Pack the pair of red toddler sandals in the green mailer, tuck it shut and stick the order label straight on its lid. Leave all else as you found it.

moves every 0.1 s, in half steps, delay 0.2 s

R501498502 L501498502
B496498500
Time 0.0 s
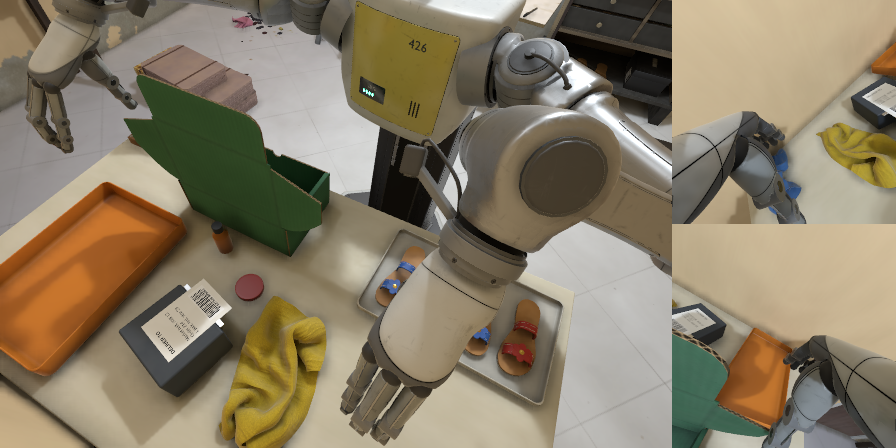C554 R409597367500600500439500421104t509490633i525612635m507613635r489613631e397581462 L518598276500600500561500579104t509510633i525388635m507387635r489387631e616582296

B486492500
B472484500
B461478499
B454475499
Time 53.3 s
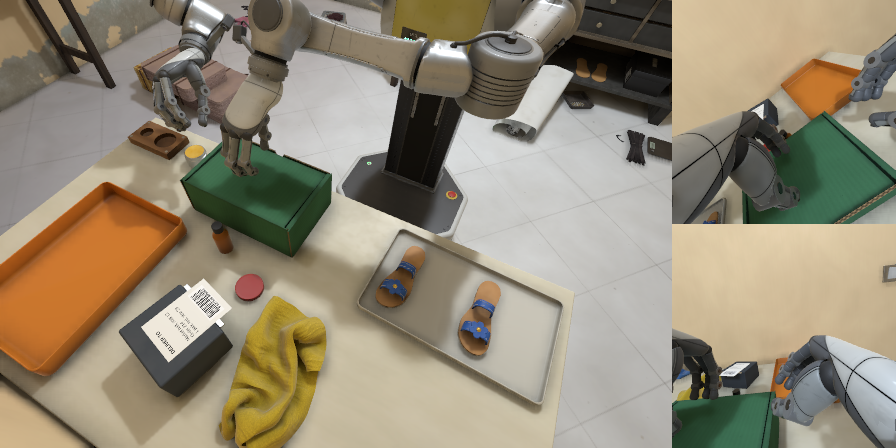C554 R433615395533567434432469434020t515532634i525568636m506569635r489569631e424588531 L465621371499600500551500586045t513481634i524422636m506417635r488424631e567579375

R473474527530478495500i500502500 L499496445486506511500t500497500i500504500m500505500
R478484528530476495500m500501500 L501494442486506511500t500497500m500504500
R481496525526478496500m500501500 L501494442484506512500m500501500
R483502523522482497500 L501496442484506512500t500493499i500504499m500502499
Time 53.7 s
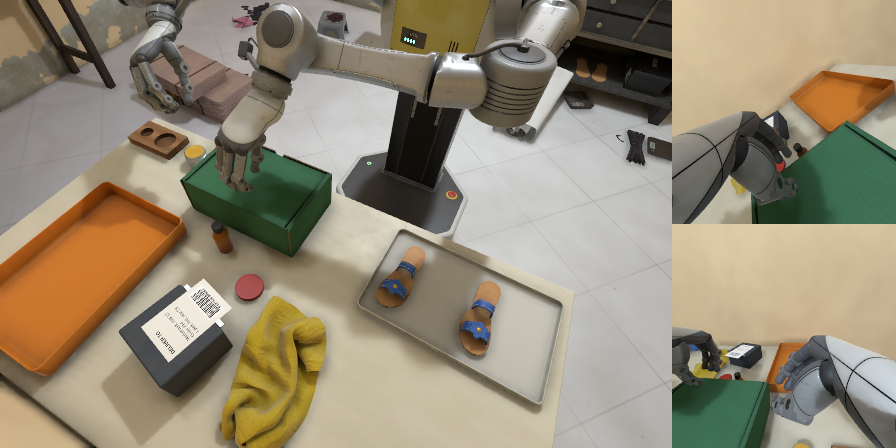C554 R428611401543577453441485421019t516533634i525568635m506568635r489569631e424583532 L464620360492599491554512583030t515473634i524427636m506426635r488427631e570580373

R490506517516486498500 L501496444486506511500t500499500i501500500m500501500e518508490
R494504512510492500500 L501494444486506511500t500498500i500501500
R500502508506496499500 L503494444484506512500t500501500i500498500
L501500444484508512500t500501500i500499500
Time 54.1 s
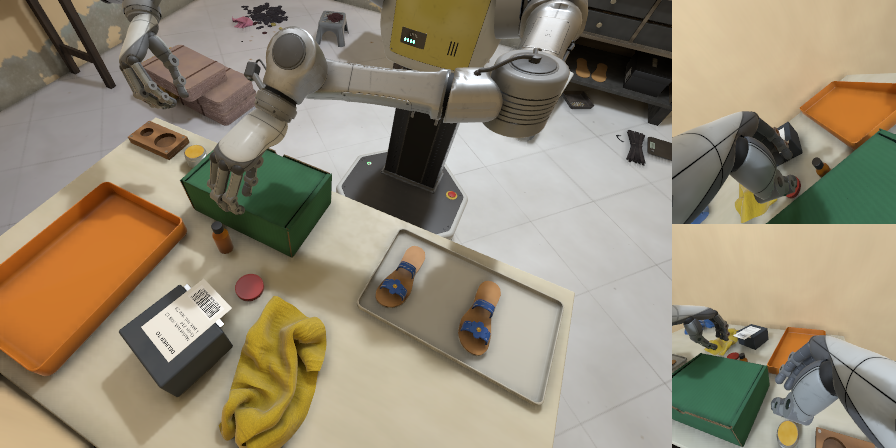C554 R424612406550582471452499413020t516533634i525569635m506569635r489569631e424585528 L463619345483596480557527578025t515470634i525429635m506428635r488427631e576583369

R502498501 L501506442484508512500
L500510440484506512500
L501516442486506511500
L501518442484506512500e508532498
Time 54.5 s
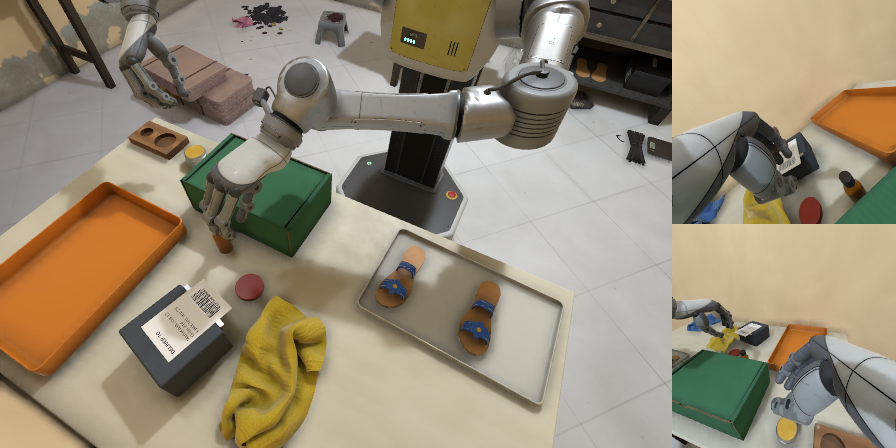C554 R424612406551582472452500412020t516533634i525569635m506569635r489569631e424585527 L462620331474592470558540571026t515470634i525428635m506428635r488427631e580588367

L502518446484506512500
L501514452486506511500
L502512467492504508500
L501506479495502505500
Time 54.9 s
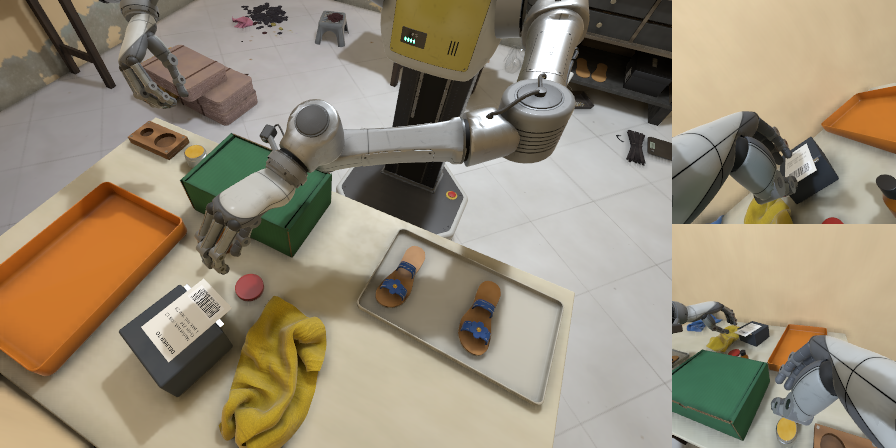C554 R424612406551582472452500412020t516533634i525569635m506569635r489569631e424585528 L461623320466586463558550564026t515471634i525428635m506428635r488427631e582593366

L502502491497502503500
hold
hold
L500504498
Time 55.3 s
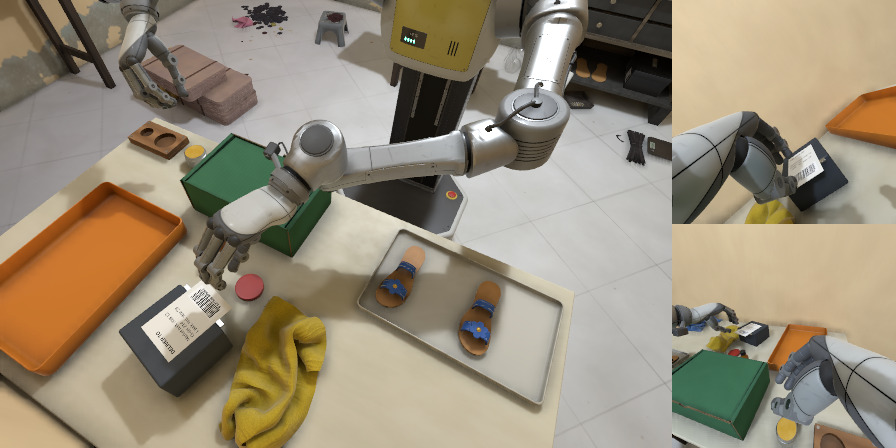C554 R424612406551582472452500412020t516533634i525569635m506569635r489569631e424585528 L461625316463584460558554561026t515471634i525428635m506428635r488427631e583597367

L494512493502500500500
L489524488503500497500
L487532487503500497500
L489534488
